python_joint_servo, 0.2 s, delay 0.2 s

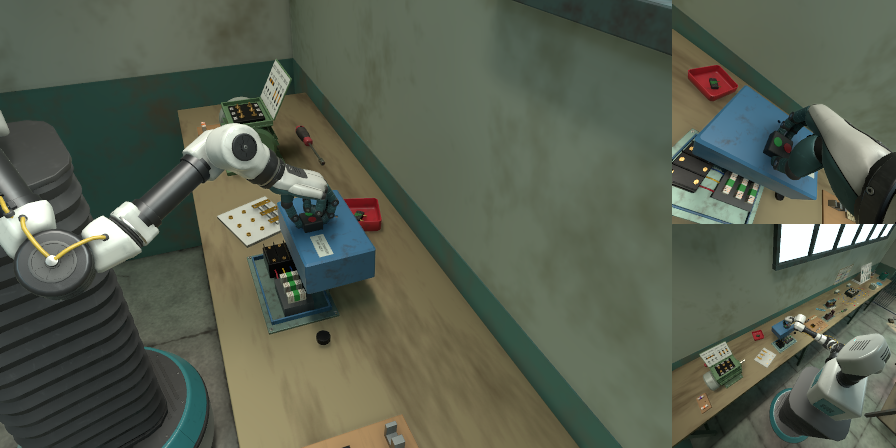R joints 4 45 110 25 -71 33, 477 -448 201, 10 -4 -99, 95 -30 11, 32, tips 15 24 124, 24 71 125, 6 71 125, -10 42 56, -22 41 51. Torso joints 446. Base. Camera 79 -1080 747, 47 65 -60, 80 -59 -1
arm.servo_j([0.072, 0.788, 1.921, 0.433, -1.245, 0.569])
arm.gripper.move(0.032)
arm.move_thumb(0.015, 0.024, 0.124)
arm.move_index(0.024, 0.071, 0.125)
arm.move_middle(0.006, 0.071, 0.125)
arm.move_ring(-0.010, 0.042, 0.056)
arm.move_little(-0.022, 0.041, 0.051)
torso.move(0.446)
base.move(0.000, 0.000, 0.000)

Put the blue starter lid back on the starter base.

arm.servo_j([-0.148, 0.839, 2.188, 0.350, -1.290, 0.775])
arm.gripper.move(0.017)
arm.move_thumb(0.018, 0.060, 0.110)
arm.move_index(0.022, 0.051, 0.119)
arm.move_middle(0.005, 0.052, 0.118)
arm.move_ring(-0.010, 0.043, 0.056)
